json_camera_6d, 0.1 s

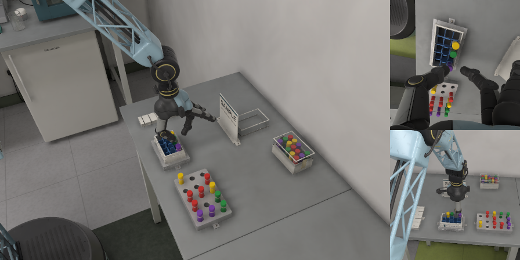R -57 11 1160, 11 70 70, 82 -46 33, 24, tips 0 -25 176, 30 124 157, 0 23 179, -30 124 157. Base. Camera 910, -5 -73 -68
{"arm": {"position": [-0.057, 0.011, 1.160], "rotation": [-0.561, -0.542, 0.626, 0.821, -0.463, 0.335], "gripper": 0.024, "thumb": [0.000, -0.025, 0.176], "index": [0.030, 0.124, 0.157], "middle": [0.000, 0.023, 0.179], "ring": [-0.030, 0.124, 0.157]}, "base": [0.000, 0.000, 0.000]}

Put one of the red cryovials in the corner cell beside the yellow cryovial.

{"arm": {"position": [-0.032, 0.038, 1.132], "rotation": [-0.683, -0.470, 0.559, 0.723, -0.543, 0.427], "gripper": 0.024, "thumb": [0.000, -0.025, 0.176], "index": [0.030, 0.124, 0.157], "middle": [0.000, 0.023, 0.179], "ring": [-0.030, 0.125, 0.157]}, "base": [0.000, 0.000, 0.000]}
